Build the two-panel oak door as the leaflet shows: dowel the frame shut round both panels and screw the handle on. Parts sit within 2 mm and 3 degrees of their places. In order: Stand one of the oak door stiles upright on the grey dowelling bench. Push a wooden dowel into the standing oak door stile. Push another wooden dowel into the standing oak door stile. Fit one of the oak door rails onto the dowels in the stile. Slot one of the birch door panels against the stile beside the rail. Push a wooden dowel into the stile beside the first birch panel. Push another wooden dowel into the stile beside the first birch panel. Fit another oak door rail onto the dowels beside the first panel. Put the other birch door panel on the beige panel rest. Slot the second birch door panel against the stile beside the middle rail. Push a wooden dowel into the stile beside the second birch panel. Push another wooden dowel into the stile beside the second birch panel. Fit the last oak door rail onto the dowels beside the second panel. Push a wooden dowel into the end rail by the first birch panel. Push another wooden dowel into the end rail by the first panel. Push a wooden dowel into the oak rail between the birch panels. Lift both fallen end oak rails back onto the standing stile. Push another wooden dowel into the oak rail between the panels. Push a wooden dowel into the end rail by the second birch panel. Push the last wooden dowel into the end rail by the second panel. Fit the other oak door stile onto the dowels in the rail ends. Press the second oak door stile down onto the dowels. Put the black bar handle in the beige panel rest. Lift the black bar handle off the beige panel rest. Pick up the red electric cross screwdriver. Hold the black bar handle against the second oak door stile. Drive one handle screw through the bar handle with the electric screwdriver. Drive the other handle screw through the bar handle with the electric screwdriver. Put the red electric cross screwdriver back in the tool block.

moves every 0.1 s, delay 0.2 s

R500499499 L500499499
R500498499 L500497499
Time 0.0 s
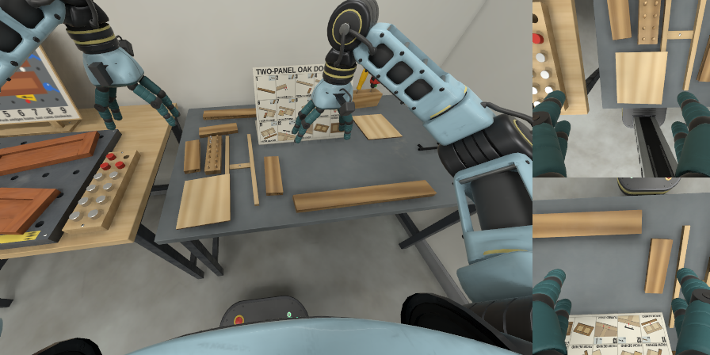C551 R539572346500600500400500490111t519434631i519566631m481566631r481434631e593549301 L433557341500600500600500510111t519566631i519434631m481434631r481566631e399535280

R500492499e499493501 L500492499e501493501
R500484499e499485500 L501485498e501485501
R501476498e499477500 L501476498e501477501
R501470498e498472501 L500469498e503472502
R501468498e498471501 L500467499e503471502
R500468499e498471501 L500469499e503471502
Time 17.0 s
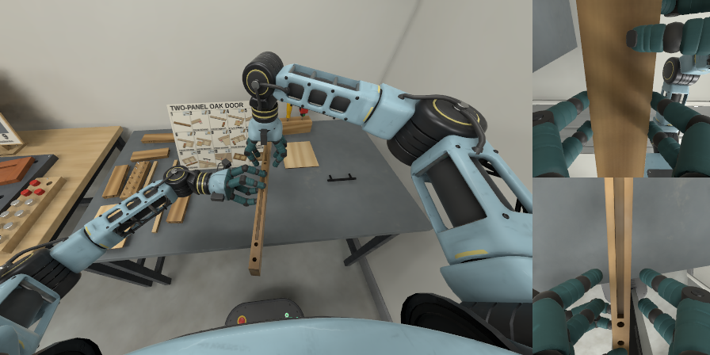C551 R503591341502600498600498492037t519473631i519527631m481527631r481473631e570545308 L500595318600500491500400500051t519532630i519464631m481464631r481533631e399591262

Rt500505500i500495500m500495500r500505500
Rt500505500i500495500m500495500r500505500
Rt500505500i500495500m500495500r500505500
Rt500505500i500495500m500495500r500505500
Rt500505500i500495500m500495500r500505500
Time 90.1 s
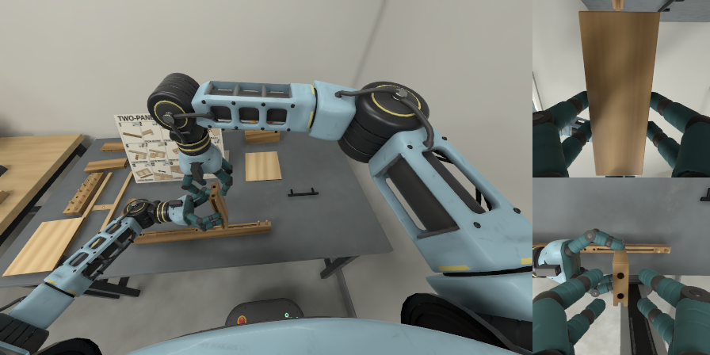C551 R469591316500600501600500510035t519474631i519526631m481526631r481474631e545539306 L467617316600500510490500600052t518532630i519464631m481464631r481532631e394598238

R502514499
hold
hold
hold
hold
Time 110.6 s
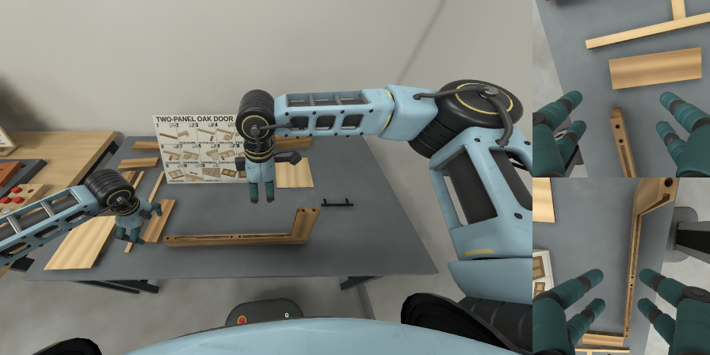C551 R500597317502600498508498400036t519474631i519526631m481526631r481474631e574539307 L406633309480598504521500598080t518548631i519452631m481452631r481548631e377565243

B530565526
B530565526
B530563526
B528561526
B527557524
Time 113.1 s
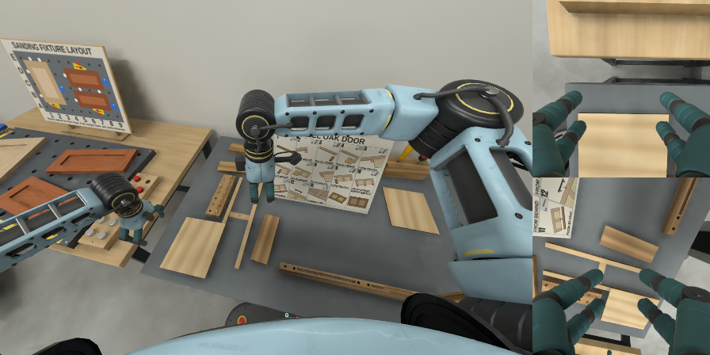C551 R500597317502600498508498400036t519474631i519526631m481526631r481474631e575539307 L407641310480598504521500598080t518548631i519452631m481452631r481548631e379570245

L503518499
hold
hold
hold
hold
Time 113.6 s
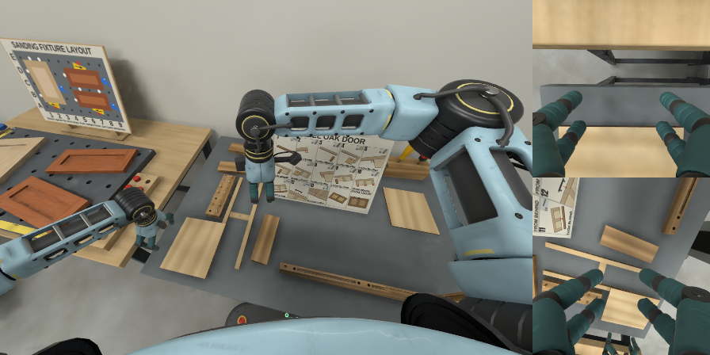C551 R500597317502600498508498400036t519474631i519526631m481526631r481474631e575539307 L408653310480598504522500598080t518548631i519452631m481452631r481548631e381574246

L502510500
L504520500
L506525499
L508522498
L511514498
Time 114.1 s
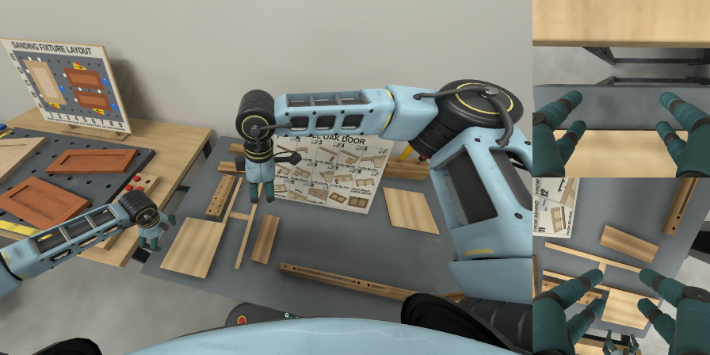C551 R500597317502600498508498400036t519474631i519526631m481526631r481474631e575539307 L409658310481598504522500598080t518548631i519452631m481452631r481548631e382576247

L515506496
L520501495
L523500494
L519499495
hold
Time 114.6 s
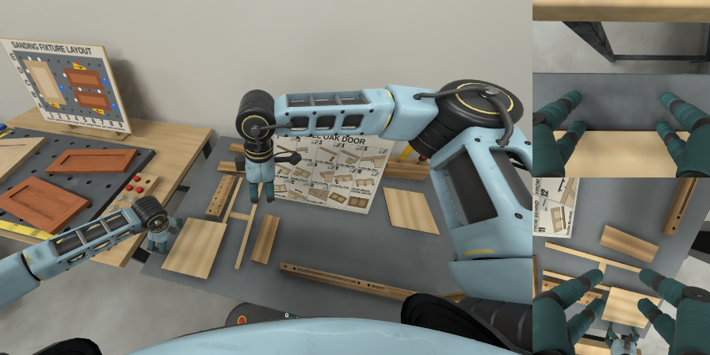C551 R500597317502600498508498400036t519474631i519526631m481526631r481474631e575539307 L414662309480598504522500598080t518548631i519452631m481452631r481548631e384579249

hold
hold
hold
R488517491500503499500 L498485500501502499500t501488500i500512500m500511500r500488500
R476535483501506498500 L495471500502505499500
R465550477501509497500 L494463499504512497500t500489500i500512500m500511500r500488500
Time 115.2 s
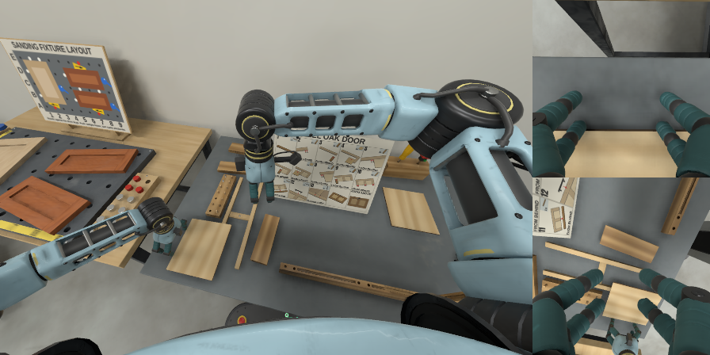C551 R500598317502600498508498400036t519474631i519526631m481526631r481474631e574539307 L418661308481598504522500598079t518548631i519452631m481452631r481548631e384580249

R462553474501510498500 L494464496507519495500t500488500i500512500m500511500r500488500
R461554474501510498500 L496470495509527493500t500488500i500512500m500512500r500488500
R462554473501510498500 L497476493511534491500t500489500i500512500m500512500r500488500
R463554474501510498500 L498481493511538489500t500494500i500505500m500506500r500495500
R463554475501510498500 L498483493510540487500t500496500i500505500m500506500r500495500
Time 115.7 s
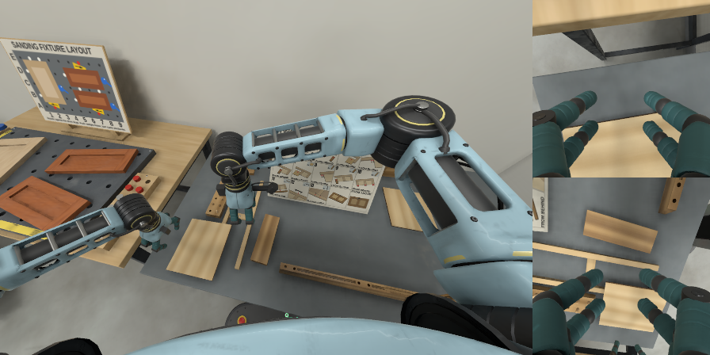C551 R485618308506600498495499400036t519474631i519526631m481526631r481474631e555549309 L416648308489598517545490589040t519527631i519471631m481470631r481529631e378567239

R466553476501509499500 L497483493509540485500t500496499i500505499m500506499r500495499
R470552479502508499500 L496483494508540484500t500492497i500513496m500513496r500487496
R477551484502506500500 L496483495506540483500t500501500i500501500m500501500r500499500
R485548489501504500500 L496483497504540483500t500503501i500498501
R492534494 L497483498502540482500
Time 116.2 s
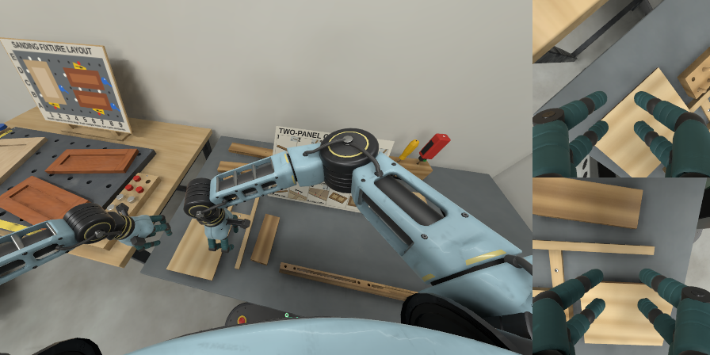C551 R471641299510599498482500402036t519474631i519526631m481526631r481474631e536562304 L415641306522594526581468548020t519518630i519482629m481482630r481518630e375554229

L498483498501540482500
L499483498499540481500m500499500r500501500
R501501499 L499483497497540481500
L500484497494539482500
L501487497493536483500
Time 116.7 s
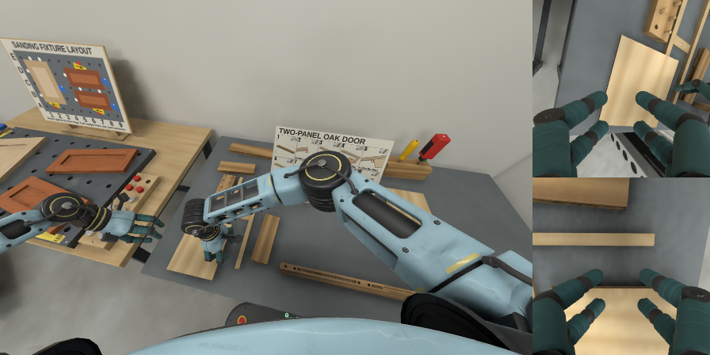C551 R467652297510599498480500402036t519474631i519526631m481526631r481474631e533567301 L414635304551585508586448503028t519522631i519478631m481478631r481522631e375556231

L504497496492526482500e512528536
L507508495492513480500
L511522494492496478500
L513530494492485478500
L510526495494484484500
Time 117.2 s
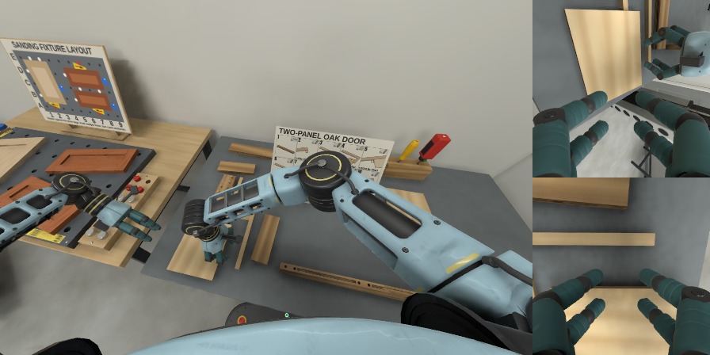C551 R467652297510600498480500402036t519474631i519526631m481526631r481474631e533567301 L415632302571565473560424475028t519522631i519478631m481478631r481522631e380570245

hold
hold
L502500499
hold
L501499499500500500500
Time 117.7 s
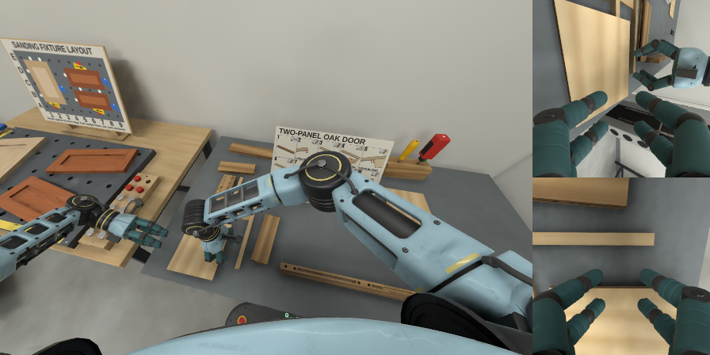C551 R467652297510600498480500402036t519474631i519526631m481526631r481474631e533567301 L419640301585550481548413489028t519522631i519478631m481478631r481522631e381574245

hold
hold
hold
R501506499500501500500 L502501499
R501512499 L502502498500500499500
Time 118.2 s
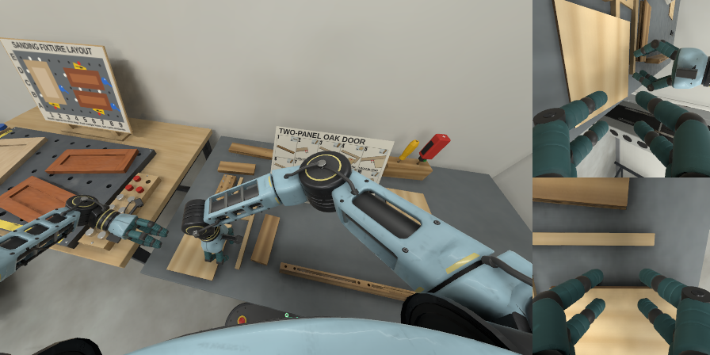C551 R467652297510599498480500402036t519474631i519526631m481526631r481474631e533567301 L419640301585549481548413489028t519522631i519478631m481478631r481522631e381575245

R501515499
R502513500500501500500
R502510499
R503508499
R503508499
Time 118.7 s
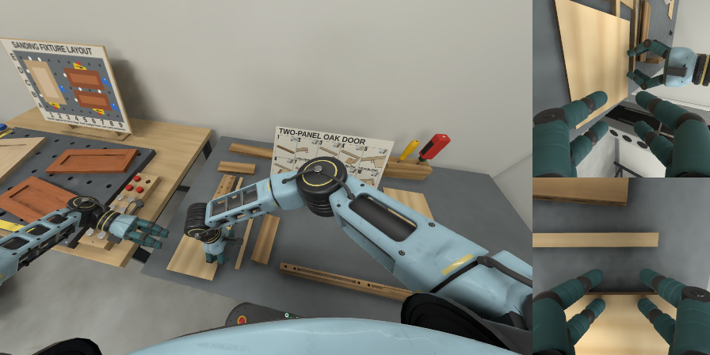C551 R467657297510599498478500402036t519474631i519526631m481526631r481474631e532570300 L419640301585549481547413489028t519522631i519478631m481478631r481522631e382575245

R503508499
R503509499
R503508499
hold
Rm500500501
